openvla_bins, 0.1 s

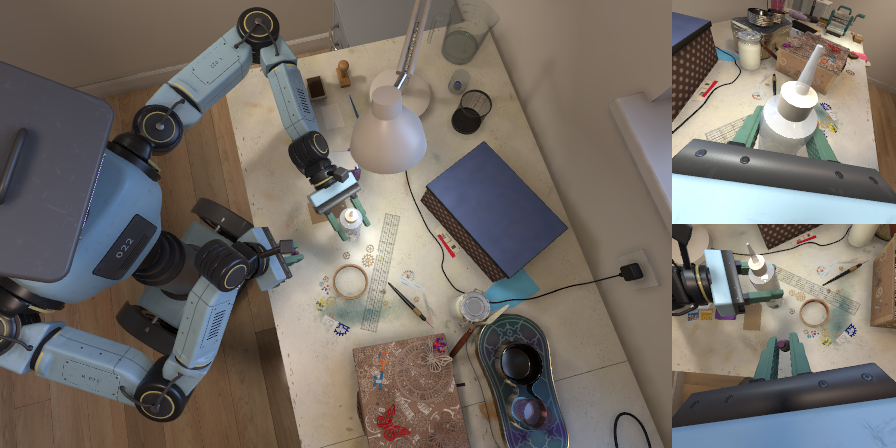R -87 61 907, 50 -4 86, 47 85 -23, 16. L 43 11 1011, 50 84 20, -84 53 -15, 53. Camera 1099, 0 -27 -96

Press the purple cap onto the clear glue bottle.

130 127 127 128 128 128 1 117 139 127 128 131 138 108
